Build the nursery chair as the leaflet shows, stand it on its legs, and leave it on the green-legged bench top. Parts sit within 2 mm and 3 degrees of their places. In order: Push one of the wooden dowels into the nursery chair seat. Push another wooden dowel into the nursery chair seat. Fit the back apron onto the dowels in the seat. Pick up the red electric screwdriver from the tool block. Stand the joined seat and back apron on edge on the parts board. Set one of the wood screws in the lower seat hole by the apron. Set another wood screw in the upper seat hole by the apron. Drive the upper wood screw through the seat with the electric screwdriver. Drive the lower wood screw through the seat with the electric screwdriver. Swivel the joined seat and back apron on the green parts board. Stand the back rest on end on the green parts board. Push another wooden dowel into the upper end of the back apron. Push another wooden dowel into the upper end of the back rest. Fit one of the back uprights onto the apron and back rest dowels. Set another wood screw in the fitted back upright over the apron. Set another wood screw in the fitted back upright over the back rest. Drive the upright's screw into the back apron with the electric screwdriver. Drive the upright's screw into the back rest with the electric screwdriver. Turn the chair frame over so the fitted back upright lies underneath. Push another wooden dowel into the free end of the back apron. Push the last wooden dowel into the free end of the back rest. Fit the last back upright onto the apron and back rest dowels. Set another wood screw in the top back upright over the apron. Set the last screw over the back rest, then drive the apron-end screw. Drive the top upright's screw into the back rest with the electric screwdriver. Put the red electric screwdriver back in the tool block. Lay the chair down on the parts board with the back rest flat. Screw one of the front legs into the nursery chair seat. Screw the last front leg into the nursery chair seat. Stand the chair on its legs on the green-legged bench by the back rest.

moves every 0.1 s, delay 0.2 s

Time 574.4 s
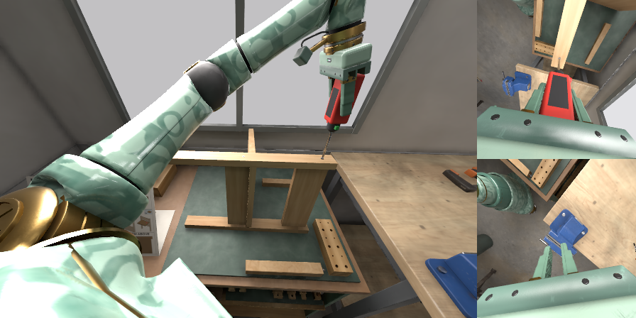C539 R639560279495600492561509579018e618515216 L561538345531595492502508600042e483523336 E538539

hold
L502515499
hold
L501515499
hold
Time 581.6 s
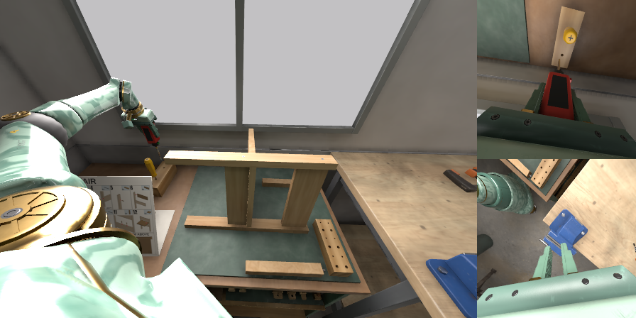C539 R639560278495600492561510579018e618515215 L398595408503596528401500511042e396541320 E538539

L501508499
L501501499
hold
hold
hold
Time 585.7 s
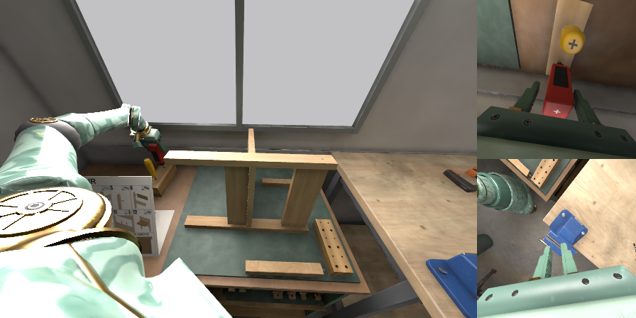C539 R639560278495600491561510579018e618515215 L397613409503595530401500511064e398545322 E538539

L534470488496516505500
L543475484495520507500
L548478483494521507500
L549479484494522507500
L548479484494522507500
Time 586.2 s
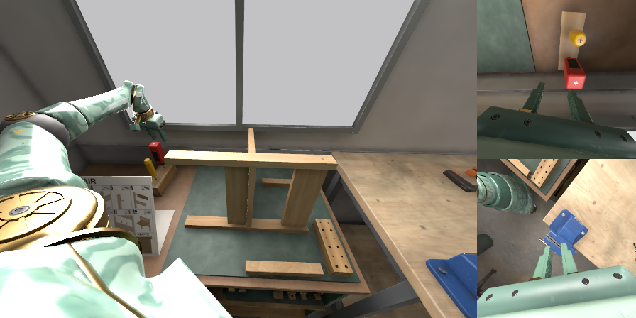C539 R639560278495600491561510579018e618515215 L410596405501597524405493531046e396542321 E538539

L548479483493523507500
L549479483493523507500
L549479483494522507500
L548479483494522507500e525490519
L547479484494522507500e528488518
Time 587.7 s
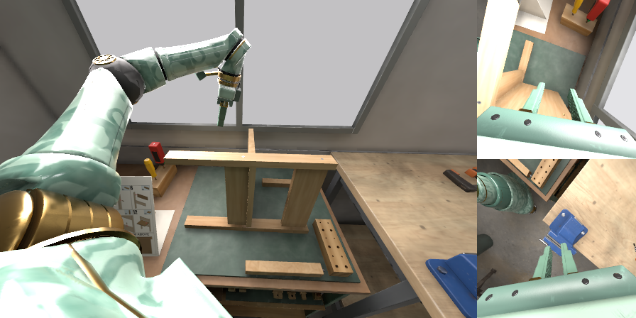C539 R639560278495600492561510579018e617515215 L484563382476597502497497600046e438520340 E538539

L502498499500501500500
hold
hold
hold
L499500499
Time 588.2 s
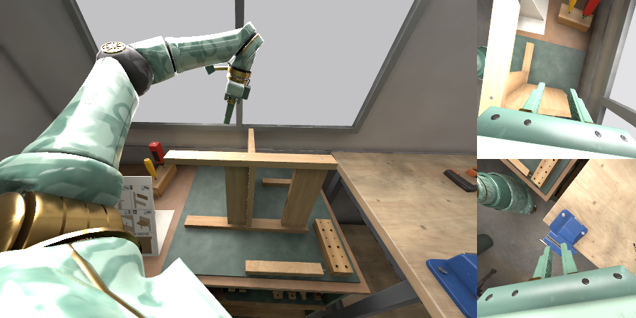C539 R639560278495600492561510579018e618515215 L489560380474596503505498600046e443516340 E538539

B500500501
B500499507
B499496518
B499493532
B499491545
B499489556
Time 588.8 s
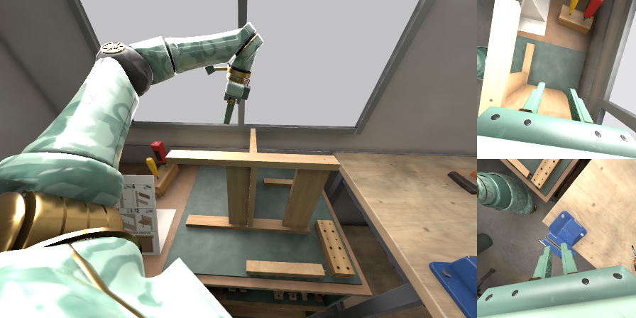C539 R639560278495600492561510579018e618515215 L489561380474596503505498600046e443516339 E538539

B499488565
B499486572
B498485576
B498485578
B499485578
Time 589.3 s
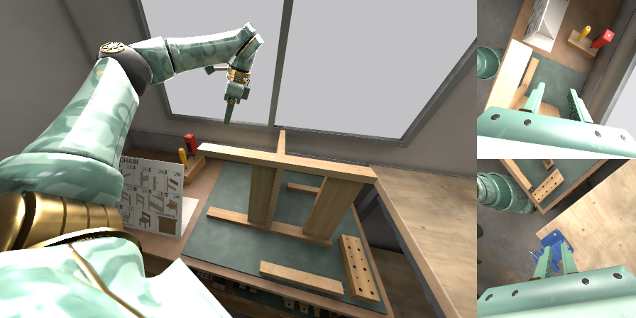C539 R639560278495600491561510579018e618515215 L489561380474597503504498600046e443516339 E538539

B499486574
B499487568
B498488560
B499490550
B499493538
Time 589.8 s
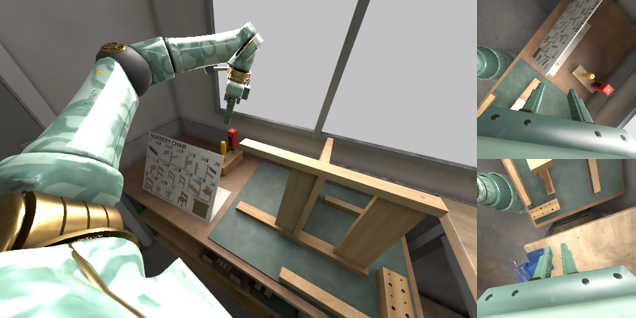C539 R639560278495600491561510579018e617515215 L489561380474597503505498600046e443516339 E538539

B499495525
B499498512
B500499508
B499498516
B497495530
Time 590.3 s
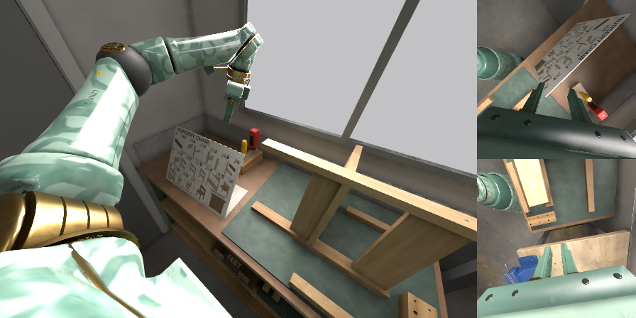C539 R639560278495600491561510579018e618515215 L489561380474597503505498600046e443516339 E538539

B496493544
B495491555
B494490564
B493489571
B493489576
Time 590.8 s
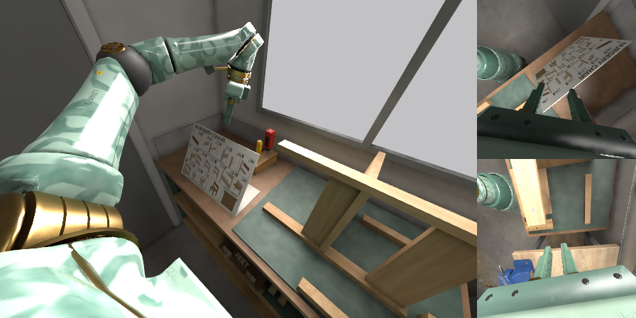C539 R639560278495600492561510579018e618515215 L489561380474597503504498600046e443516340 E538539

B493488578
B493488578
B493488575
B494489569
B495490562
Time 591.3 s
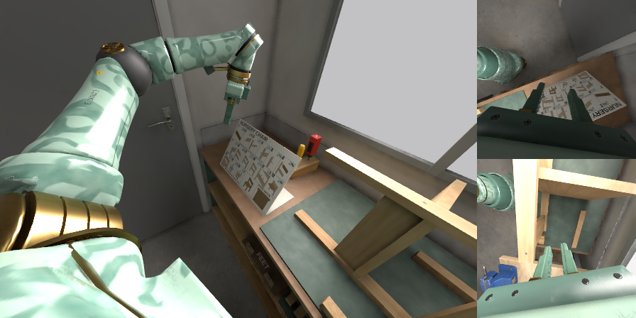C539 R639560278495600491561510579018e618515215 L489561380474597503504498600046e443516339 E538539

B496492552
B496494540
B497496527
B499498514
hold
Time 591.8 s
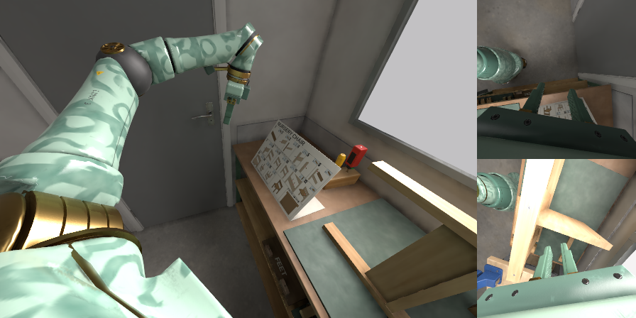C539 R639560278495600491561510579018e618515215 L489561380474597503505498600046e443516339 E538539

hold
hold
hold
hold
E491499
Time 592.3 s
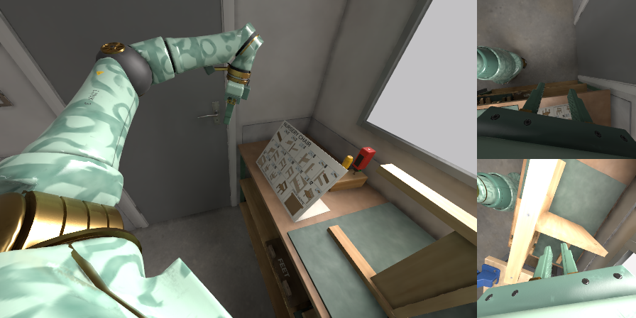C539 R639560278495600491561510579018e617515215 L489561380474597503505498600046e443516339 E538539

E468498
E437495
E403493
E375490
E354488
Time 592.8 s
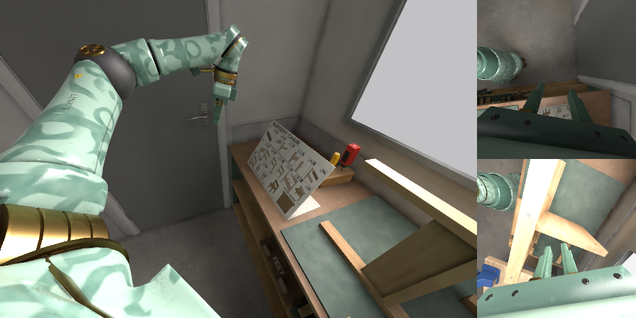C538 R633560292496600491553510584018e618515227 L473561378474597500494498600046e432516333 E532539

E344488
E345488
E357489
E379490
E410493
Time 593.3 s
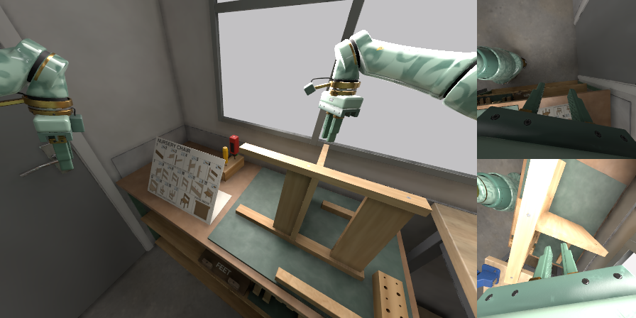C535 R557561365503600491483510598018e590516306 L381562322481597483429498571046e380517261 E490535

E445496
hold
hold
hold
hold
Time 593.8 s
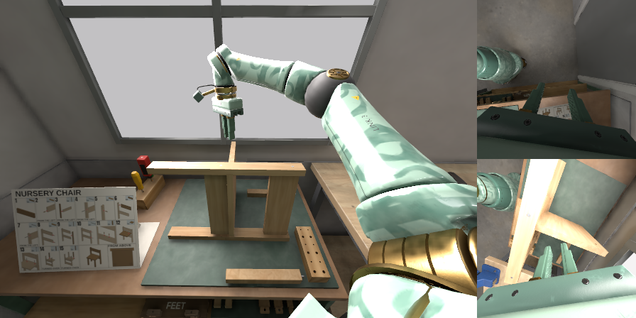C533 R490562376507600493441510580018e545517338 L352563258490597476405498531046e378518203 E464533

hold
hold
R501503506502495500528
R502508514504488499500
R503512522506482499500
R503515528508478499500
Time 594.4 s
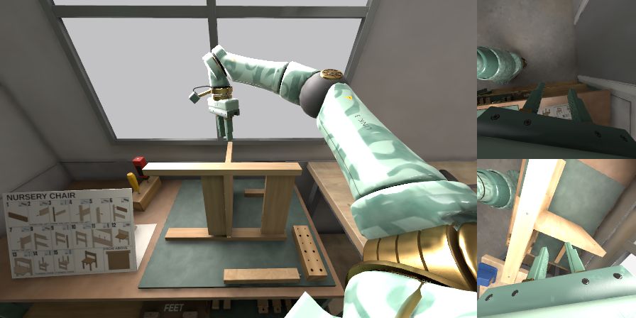C533 R488563377507600495436508576046e544517338 L351563256491597476405498530046e379518202 E463533

R503517531510475499500
R504517532510474499500
R504517533510474499500
R503517533510474499500
R502517532510474499500
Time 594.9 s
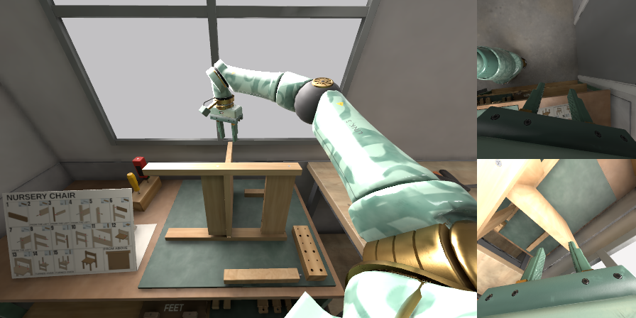C533 R490571392508599513410501544046e542521339 L351563256491597476405498530046e379518202 E463533

R502515530509476499500
R502512524508481499500
R502508517506486500500
R501505510503492500500
R501501505502496500500
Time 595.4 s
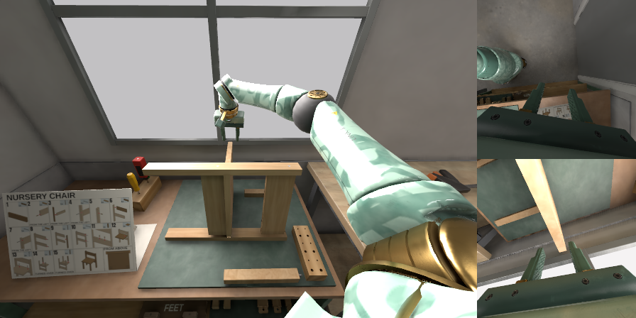C533 R490579407501596529400500504046e543527341 L351563256491597476405498530046e379518201 E463533

hold
hold
hold
R497508499
R495517499
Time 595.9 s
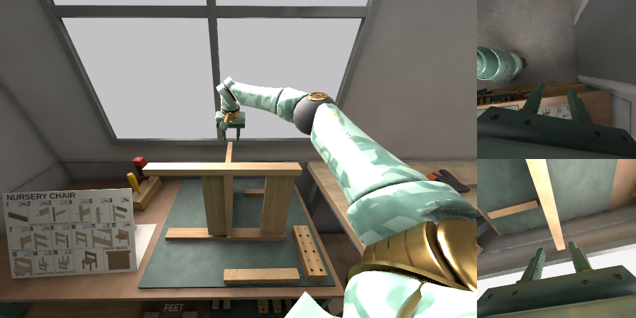C533 R491580409500595531400500498046e543529341 L351563256491597476405498530046e379518202 E463533

R495523501500499500500
R497523504
R499523506
R500523507
R501523507
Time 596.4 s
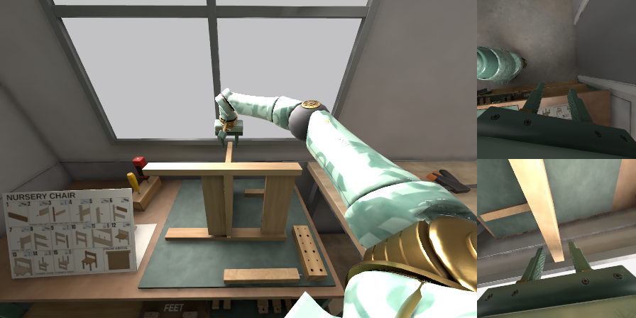C533 R489590410499595531400500498046e541533342 L351563256491597476405498530046e379518201 E463533

R501521506
R501512504
R500504502
hold
R500499499500500499460
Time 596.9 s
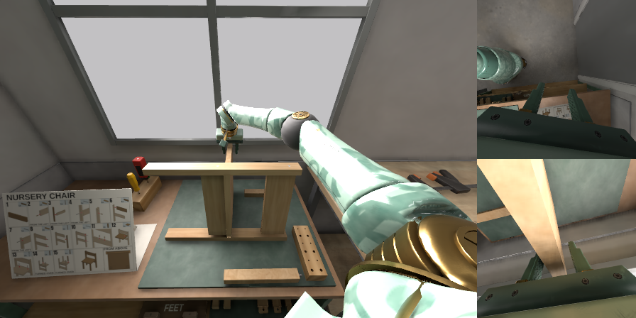C533 R489599413499595531400500498046e538539342 L351563256491597476405498530046e379518201 E463533

R500499499500500499460
R500499499500500500472
hold
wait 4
R500489486499500501500
R501478472497500501500
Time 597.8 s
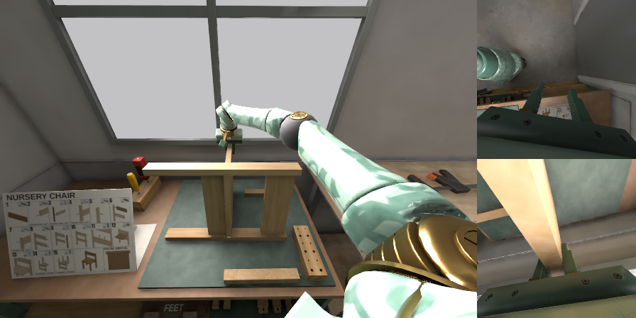C533 R489599413500595531400501498020e537539342 L351563256491597476405498530046e379518201 E463533

R501470459494500501500
R501469453491500501500
R501469450490500501500
R501470451490500501500
R501473450491500501500
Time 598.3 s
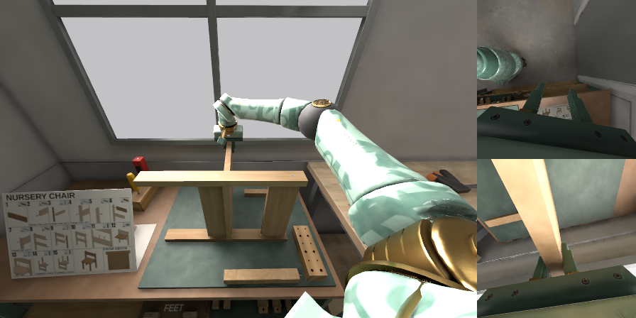C533 R489590400500595530400501498020e549531342 L351563256491596475405499530046e379518201 E463533

R501476448490500501500
R501479447490500501500
R501482447491499501500
R502485446490499501500
R502488445490499501500
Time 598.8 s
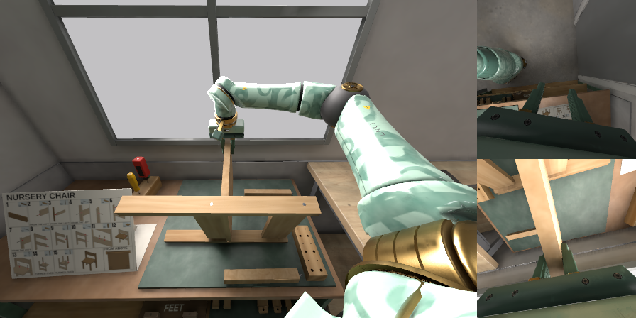C533 R490577375501597522400501498020e558523339 L351563256491597475405499530046e379518201 E463533

R502485443486500500500
R501489445490500501500
R501493446491500500500
R500497446491499500500
R500501446491499500500
